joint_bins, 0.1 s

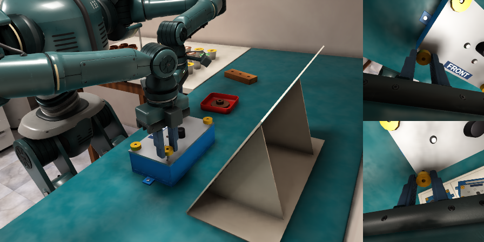R joints 95 31 -100 100 -87 82 -94, 447 -98 98, -1 0 -100, 28 96 0, 26. L joints 93 36 -98 122 -91 83 105, 350 96 98, 0 0 -100, 32 -95 0, 26. Torso joints 405. Base. Camera 806 -548 487, -50 72 -49, 84 54 -7

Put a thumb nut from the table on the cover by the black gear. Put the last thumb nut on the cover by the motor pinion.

127 128 128 128 127 127 128 42 127 128 128 128 127 128 128 43 128 128 128 128
